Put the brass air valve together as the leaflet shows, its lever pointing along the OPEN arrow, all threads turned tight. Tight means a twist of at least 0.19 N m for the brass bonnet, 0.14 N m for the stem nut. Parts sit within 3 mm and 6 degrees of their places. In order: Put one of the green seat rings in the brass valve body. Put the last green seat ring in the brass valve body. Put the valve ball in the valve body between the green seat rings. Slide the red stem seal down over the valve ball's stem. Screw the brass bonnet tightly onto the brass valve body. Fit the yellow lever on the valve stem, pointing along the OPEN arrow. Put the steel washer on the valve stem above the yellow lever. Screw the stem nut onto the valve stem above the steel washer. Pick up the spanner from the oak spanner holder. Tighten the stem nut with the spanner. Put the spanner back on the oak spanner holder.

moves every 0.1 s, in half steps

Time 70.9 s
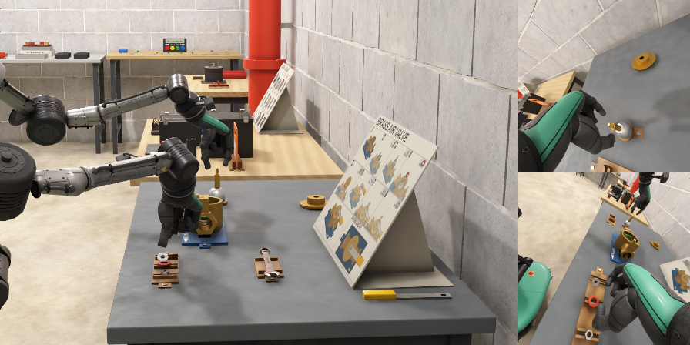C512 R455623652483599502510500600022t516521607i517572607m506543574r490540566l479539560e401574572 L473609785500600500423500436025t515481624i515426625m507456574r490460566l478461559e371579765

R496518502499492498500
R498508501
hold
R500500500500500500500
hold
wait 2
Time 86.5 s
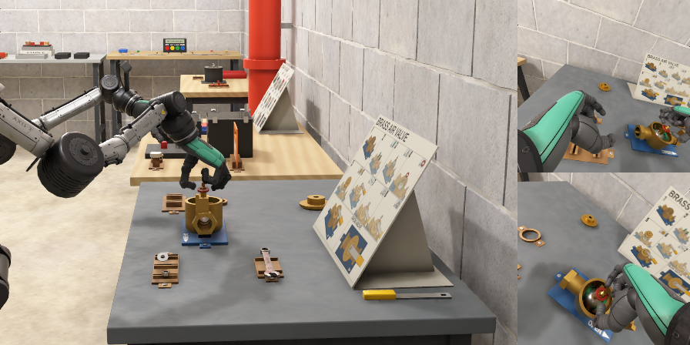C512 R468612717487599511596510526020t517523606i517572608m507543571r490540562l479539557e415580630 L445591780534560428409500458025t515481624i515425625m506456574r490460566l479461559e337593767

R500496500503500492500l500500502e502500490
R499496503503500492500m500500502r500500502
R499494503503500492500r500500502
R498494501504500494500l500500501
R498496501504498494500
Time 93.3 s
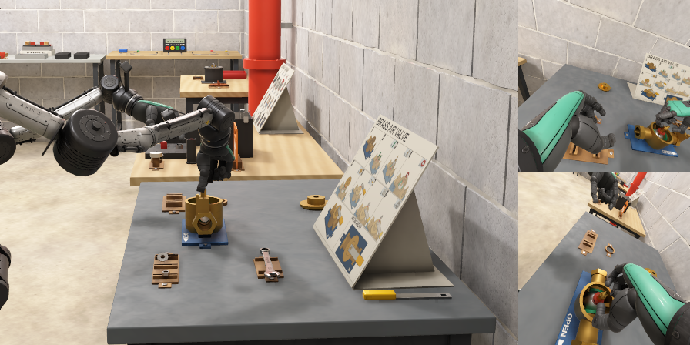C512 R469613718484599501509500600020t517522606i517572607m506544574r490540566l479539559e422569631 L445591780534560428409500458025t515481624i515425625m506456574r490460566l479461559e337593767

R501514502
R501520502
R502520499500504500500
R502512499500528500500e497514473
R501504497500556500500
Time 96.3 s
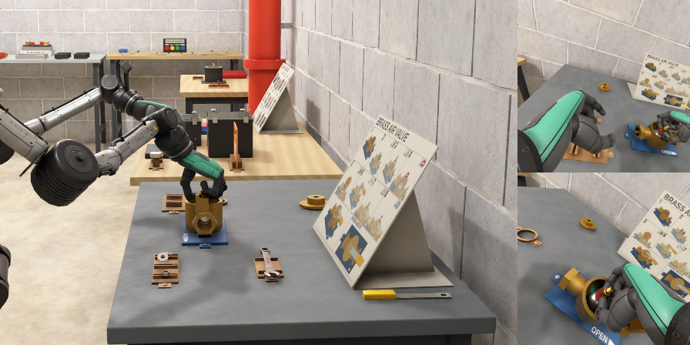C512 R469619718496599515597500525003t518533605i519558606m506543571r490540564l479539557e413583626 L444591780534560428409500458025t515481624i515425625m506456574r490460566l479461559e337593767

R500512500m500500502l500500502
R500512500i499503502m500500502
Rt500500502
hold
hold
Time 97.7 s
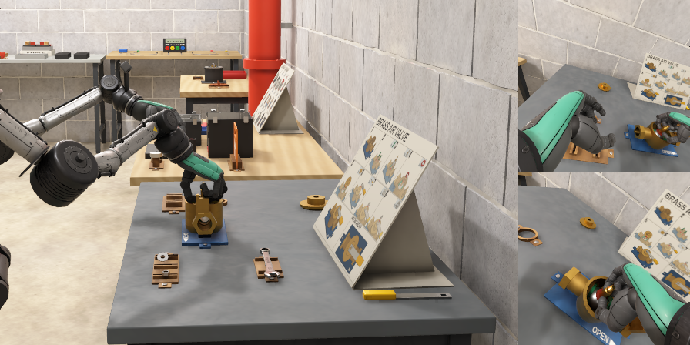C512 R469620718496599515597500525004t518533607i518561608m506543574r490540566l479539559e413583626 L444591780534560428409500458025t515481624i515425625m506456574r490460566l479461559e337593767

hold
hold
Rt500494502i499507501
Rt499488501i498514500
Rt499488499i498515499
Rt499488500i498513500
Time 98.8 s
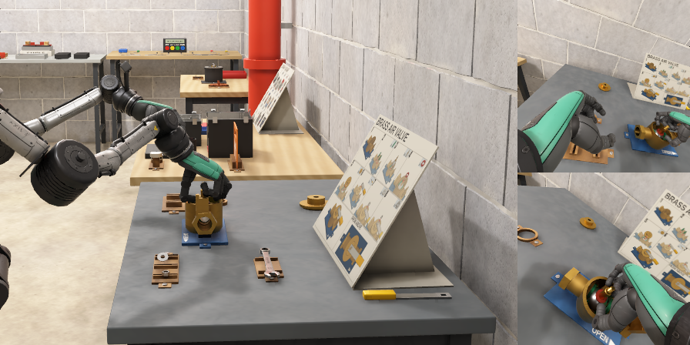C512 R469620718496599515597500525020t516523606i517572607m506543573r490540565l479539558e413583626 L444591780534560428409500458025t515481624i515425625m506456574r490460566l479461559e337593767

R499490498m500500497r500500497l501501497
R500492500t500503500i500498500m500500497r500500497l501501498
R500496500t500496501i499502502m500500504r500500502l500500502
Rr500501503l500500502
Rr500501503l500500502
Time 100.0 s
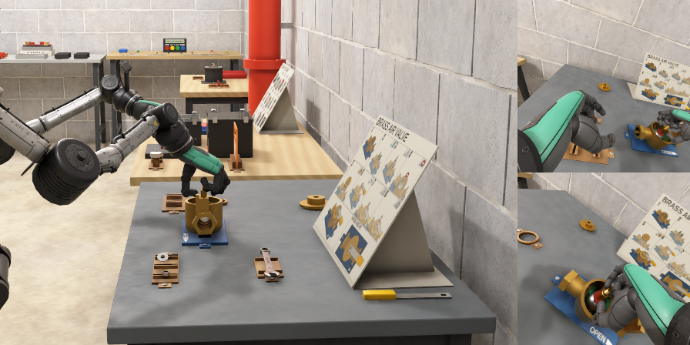C512 R469616718496599515597500526015t517526606i517568607m506543574r490540565l479539559e414582626 L445591780534560428409500458025t515481624i515425625m506456574r490460566l479461559e337593767

R499438498500500500500t500508498i501492497m500500497r500500498l500501498
R501430491503502501500t500499500i500499500m500500501r500500501l501500500
R503444457512508502500t501503499i501495499m500500499r500500499l501500499
R508464418520514502500t500497502i499504502m500500502r500500501l500500501
R510476398526518504500t500498501l500500501e480524398
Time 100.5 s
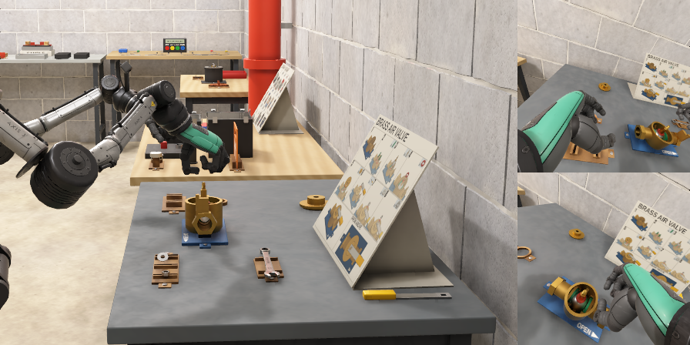C512 R470601707497597526598498519011t517528606i518565607m506543574r490540565l479539559e415582618 L445591780534560428409500458025t515481624i515425625m506456574r490460566l479461559e337593767

R511480393528520505500
R509484394528518503500i500501500
R510486396528518503500
R510486396528518503500
R510490396525518502500
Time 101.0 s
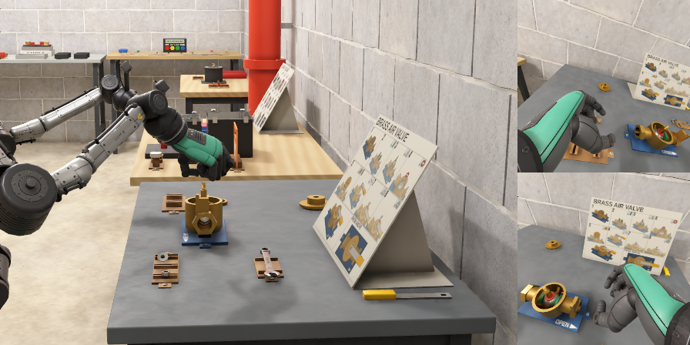C512 R473597682500588548600499502014t517527606i517568607m506543574r490540566l479539560e404586592 L445591780534560428409500458025t515481624i515425625m506456574r490460566l479461559e337593767

R510494396524516501500e444492409
R510498396524516501500e438484411
R510502396523516499500
R510504396523516499500
R508506397523516497500
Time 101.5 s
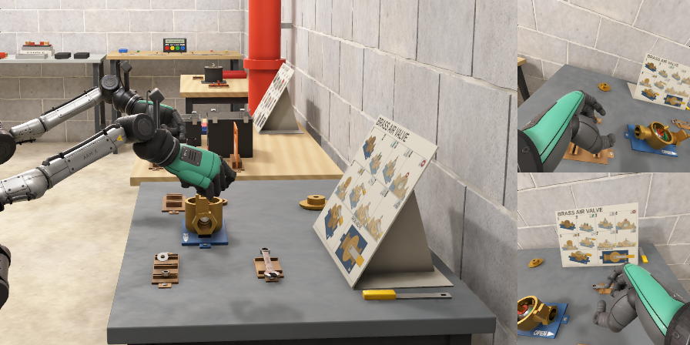C512 R476596652510573567599499486014t517527606i517568607m506543574r490540566l479539560e386582569 L445591780534560428409500458025t515481624i515425625m506456574r490460566l479461559e337592767

R509508398521514498500
R507514405519514498500
R507520419518514497500
R505528446514510498500
R502530473508506499500
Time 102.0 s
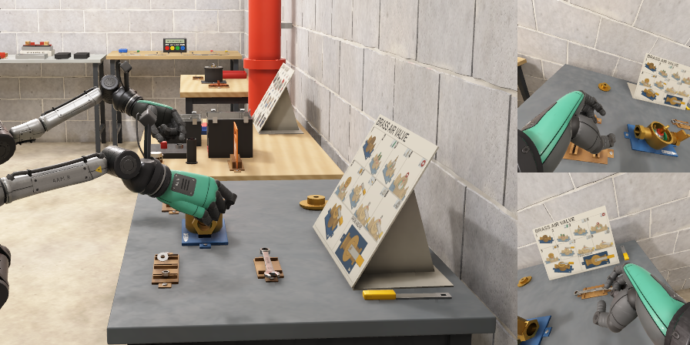C512 R477600633519562576597500475014t517527606i517568607m506543574r490540566l479539560e371578560 L444591780534560428409500458025t515481624i515425625m506456574r490460566l479461559e337592767

R500520489504504498500
R499508498
hold
hold
R500498511496492502500
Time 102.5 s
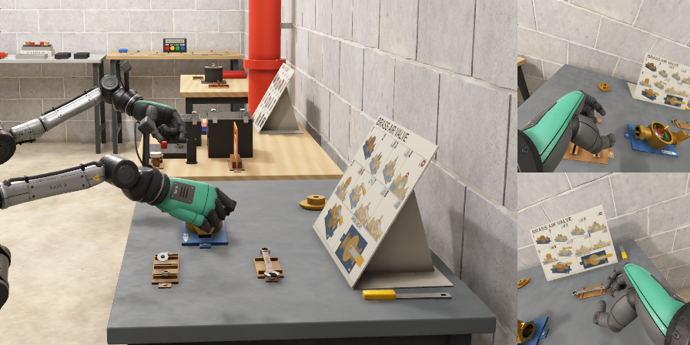C512 R477602632520561577597500474014t517527606i517568607m506543574r490540566l479539560e369579560 L445591780534560428409500458025t515481624i515425625m506456574r490460566l479461559e337592767

R501494522494484501500
R501490532488478498500
R500490541486472497500
R500490546484468498500
R500490546482466499500
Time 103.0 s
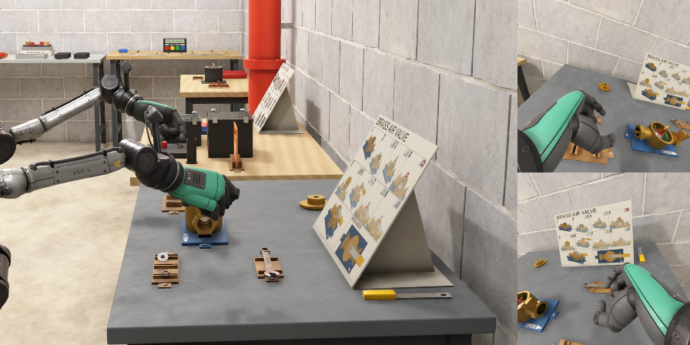C512 R477601642503570572600497499014t517527606i517568607m506543574r490540566l479539560e380573558 L445591780534560428409500458025t515481624i515425625m506456574r490460566l479461559e337592767

R498488546484466498500
R498488546484468498500
R497490549484468498500
R499490548484466498500
R500488550484466498500
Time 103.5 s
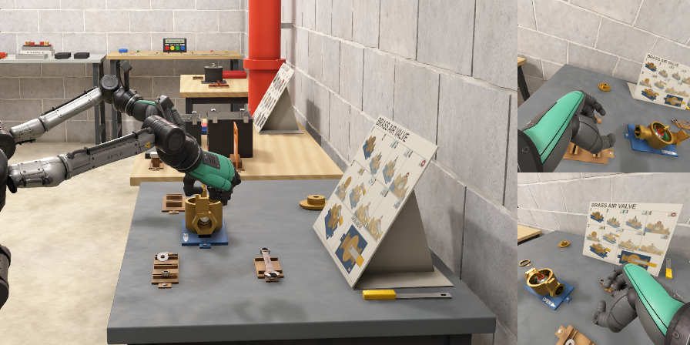C512 R476599654483580558595498530014t517527606i517568607m506543574r490540566l479539560e393573565 L445591780534560428409500458025t515481624i515425625m506456574r490460566l479461559e337592767

R498488551484468498500
R497490549482468499500
R497490549482466499500
R498490551484466498500
R496490552485468496500
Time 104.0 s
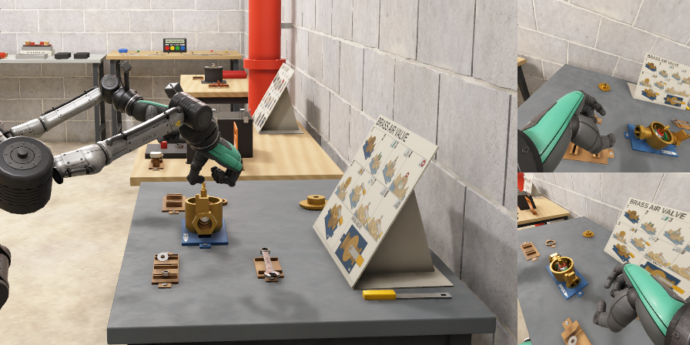C512 R475597667469588537582504558014t517527606i517568607m506543574r490540566l479539560e407573578 L445591780534560428409500458025t515481624i515425625m506456574r490460566l479461559e337592767

R495492554485468496500
R495494554484466494500
R494496557486466493500
R495498559487466490500
R493500560489468490500
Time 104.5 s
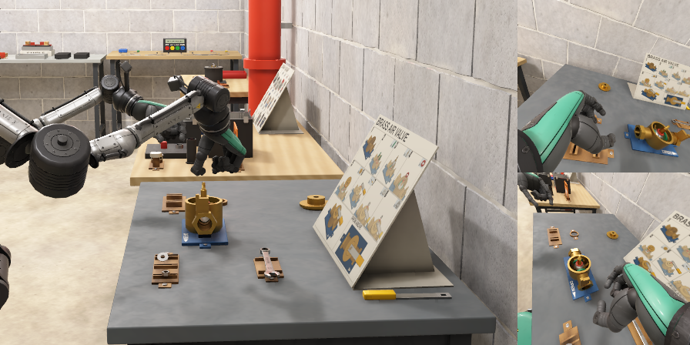C512 R473596681467593515560509580014t517527606i517568607m506543574r490540566l479539560e419571594 L445591780534560428409500458025t515481624i515425625m506456574r490460566l479461559e337592767

R493500560490468487500
R492502562492466486500
R492504562492466486500
R492506562492468486500
R492506562494468485500
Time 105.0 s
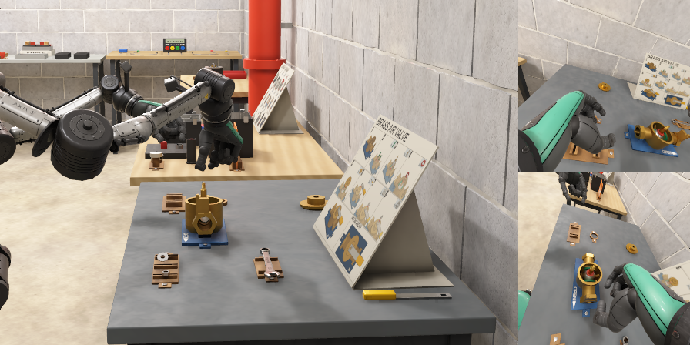C512 R472597697477597498534510594014t517527606i517568607m506543574r490540566l479539560e425567611 L445591780534560428409500458025t515481624i515425625m506456574r490460566l479461559e337592767

R490504563494468485500
R492504562492468486500
R492504562491466484500
R491506560492466486500
R490512552494470487500
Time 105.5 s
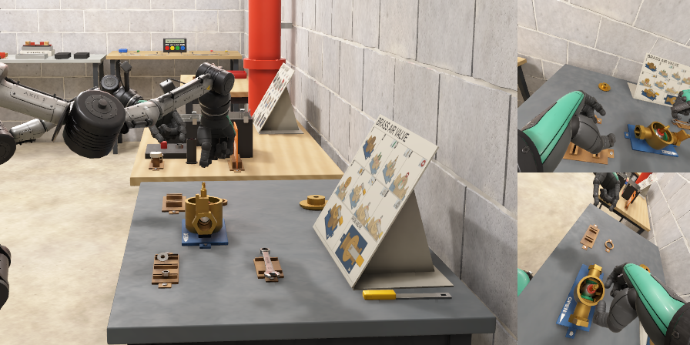C512 R470599713492599485505515599014t517527606i517568607m506543574r490540566l479539560e427561629 L445591780534560428409500458025t515481624i515425625m506456574r490460566l479461559e337592767

R491520541494474487500
R495524524497480488500
R498522512499486494500
R499516503501492497500
R498508501
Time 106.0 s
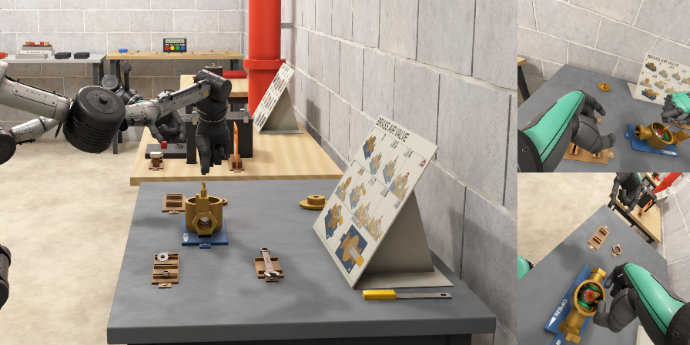C512 R470604718501598483492517598014t517527606i517568607m506543574r490540566l479539560e425560636 L445591780534560428409500458025t515481624i515425625m506456574r490460566l479461559e337592767

R500504500499500498500
R500500500
hold
hold
hold
R501510497507500501500
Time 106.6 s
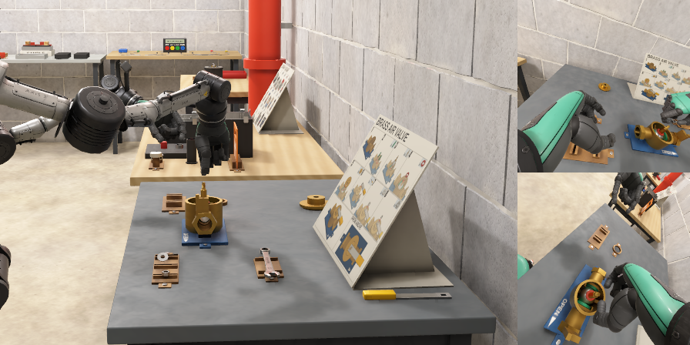C512 R470605718501598482492518598014t517527606i517568607m506543574r490540566l479539560e425560636 L445591780534560428409500458025t515481624i515425625m506456574r490460566l479461559e337592767

R501520497513500501500
R501526497515500500500
R500526496516500502500
R500528496516500502500
R500528496513500501500e496520480
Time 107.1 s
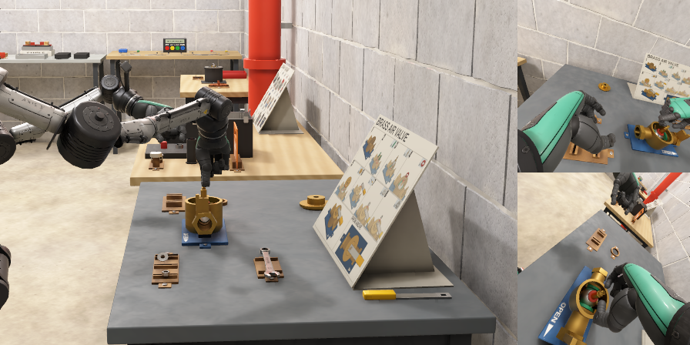C512 R470611718500600496492504600014t517527606i517568607m506543574r490540566l479539560e423567631 L445591780534560428409500458025t515481624i515425625m506456574r490460566l479461559e337592767

R501526497509500501500
R500524496
R500520496
R501518497
R499516498
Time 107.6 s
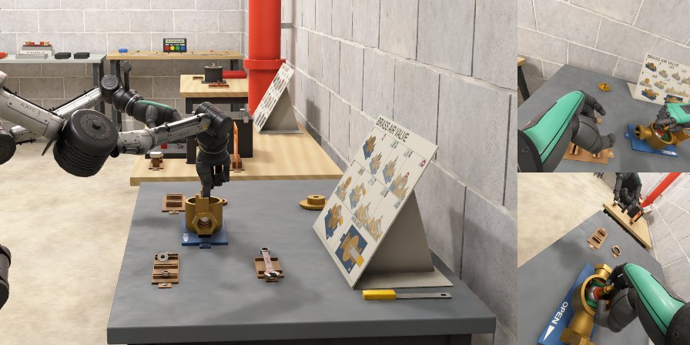C512 R470617717500600500492500600014t517527606i517568607m506543574r490540566l479539560e422570629 L445591780534560428409500458025t515481624i515425625m506456574r490460566l479461559e337593767

R499512498
R500510500
R500508500
R500506500
Rm500501500
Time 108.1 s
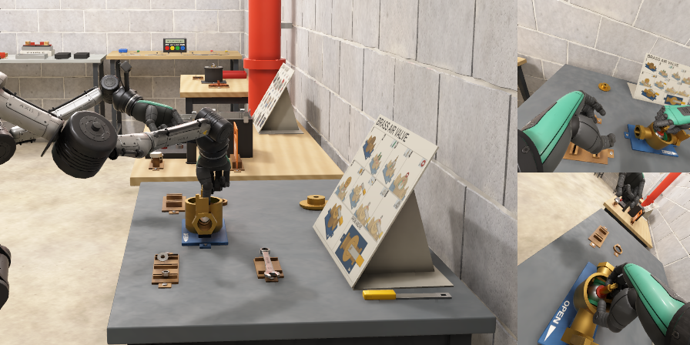C512 R470620717500600500492500600014t517527606i517568607m506543574r490540566l479539560e422570630 L445591780534560428409500458025t515481624i515425625m506456574r490460566l479461559e337593767

hold
hold
hold
R500504500t500499501
R500506500
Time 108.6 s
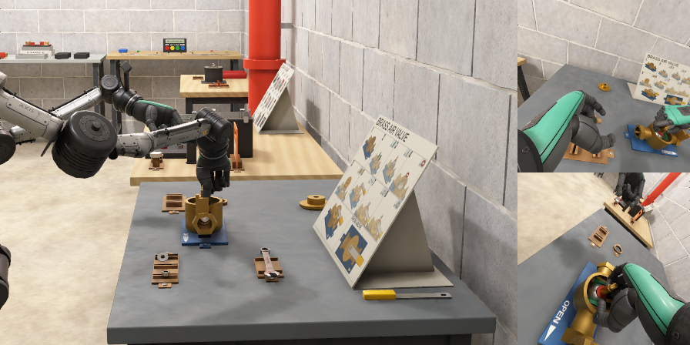C512 R470620717500600499492501600014t517527606i517568607m506544574r490540566l479539560e422570630 L444591780534560428409500458025t515481624i515425625m506456574r490460566l479461559e337593767

R499508498
Rm499500500
hold
hold
R500510500i500500501
